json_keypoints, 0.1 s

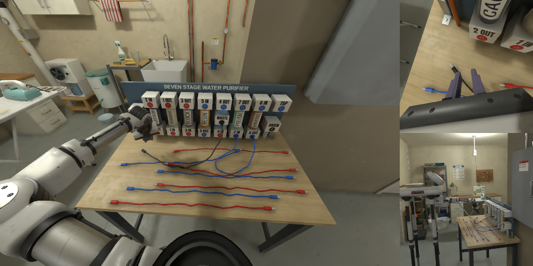R 765 303 101, 37 21 -90, 49 -87 0, 23. Base. Camera 255 4 590, 76 3 -65, 5 -100 0
{"arm": {"points": [719.9, 278.2, 209.6, 754.3, 321.5, 101.0, 775.2, 284.3, 101.2]}, "base": [0.0, 0.0, 0.000]}

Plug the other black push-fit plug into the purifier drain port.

{"arm": {"points": [716.4, 289.7, 197.6, 742.8, 338.3, 89.0, 769.9, 305.3, 89.2]}, "base": [0.1, 0.0, 0.000]}
